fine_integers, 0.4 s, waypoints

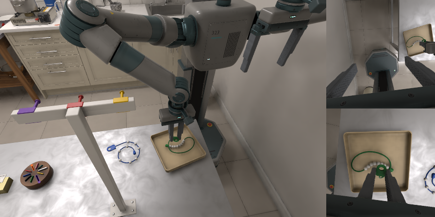R 420 -327 67, 0 -1 -100, -2 -100 1, 24. L 440 -47 390, 0 0 -100, 0 -100 0, 128. Camera 852 -492 695, -69 18 -70, 26 97 -1
41971,-32741,6662,31348,-344,45,2427,43982,-4683,38992,-31404,-24,21,12800

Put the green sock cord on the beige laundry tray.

44153,-29891,2476,31443,-345,55,1,44012,-4733,38965,-31416,-17,11,12800
